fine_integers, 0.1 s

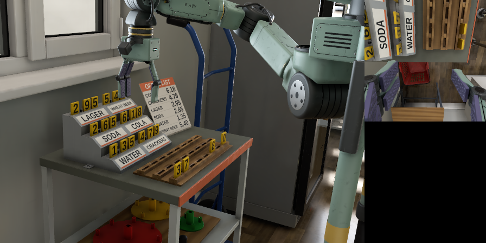R 646 147 226, 0 1 -100, -99 -17 0, 80. Base. Camera -98 968 485, 57 -77 -28, -80 -60 5
64579,14697,22557,-24004,20187,34,7982,0,0,0

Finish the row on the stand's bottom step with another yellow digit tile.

64358,14664,22657,-24045,20238,83,9000,-3,1,0
